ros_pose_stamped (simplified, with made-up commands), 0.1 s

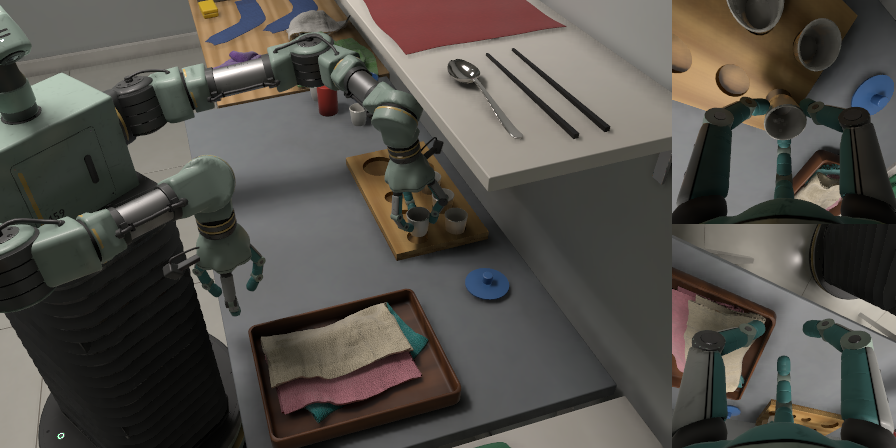R 461 60 114, 0 0 -100, -76 64 0, 50, tips 0 -33 147, 29 16 146, -29 17 146. L 569 452 72, 15 8 -98, 89 42 18, 38, tips 0 28 146, 23 -13 146, -23 -13 147. Base. Camera 1114 -368 899, -52 55 -65, 76 64 -6
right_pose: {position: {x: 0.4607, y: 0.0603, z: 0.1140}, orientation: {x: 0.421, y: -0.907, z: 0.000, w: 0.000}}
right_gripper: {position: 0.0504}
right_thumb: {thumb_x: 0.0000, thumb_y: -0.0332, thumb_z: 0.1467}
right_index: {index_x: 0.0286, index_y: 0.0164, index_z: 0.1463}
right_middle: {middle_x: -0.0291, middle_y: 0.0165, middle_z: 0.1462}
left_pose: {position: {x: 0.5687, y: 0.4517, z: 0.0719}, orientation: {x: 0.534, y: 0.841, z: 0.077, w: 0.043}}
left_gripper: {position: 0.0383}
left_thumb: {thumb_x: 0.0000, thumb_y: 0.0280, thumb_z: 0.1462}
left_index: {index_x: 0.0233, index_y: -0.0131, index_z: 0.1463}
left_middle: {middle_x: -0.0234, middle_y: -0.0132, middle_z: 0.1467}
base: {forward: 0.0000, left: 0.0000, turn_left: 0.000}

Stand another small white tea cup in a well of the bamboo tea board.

right_pose: {position: {x: 0.4606, y: 0.0601, z: 0.1140}, orientation: {x: 0.421, y: -0.907, z: -0.001, w: 0.001}}
right_gripper: {position: 0.0507}
right_thumb: {thumb_x: 0.0000, thumb_y: -0.0333, thumb_z: 0.1462}
right_index: {index_x: 0.0283, index_y: 0.0164, index_z: 0.1463}
right_middle: {middle_x: -0.0290, middle_y: 0.0165, middle_z: 0.1462}
left_pose: {position: {x: 0.5698, y: 0.4515, z: 0.0661}, orientation: {x: 0.538, y: 0.839, z: 0.066, w: 0.044}}
left_gripper: {position: 0.0234}
left_thumb: {thumb_x: 0.0000, thumb_y: 0.0220, thumb_z: 0.1442}
left_index: {index_x: 0.0165, index_y: -0.0093, index_z: 0.1437}
left_middle: {middle_x: -0.0162, middle_y: -0.0089, middle_z: 0.1436}
